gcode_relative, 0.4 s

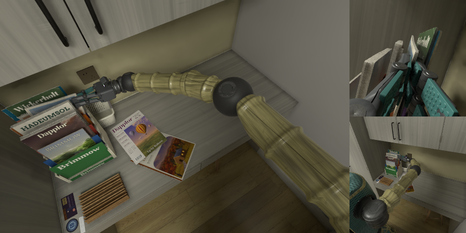R 968 236 341, -6 99 12, 100 7 -3, 4. Base. Camera 340 66 909, 52 -20 -83, -46 -89 -7

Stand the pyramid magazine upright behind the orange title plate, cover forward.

G91 G1 X-0.1 Y0.2 Z-7.1 A0.0 B0.0 C0.0 S0.4
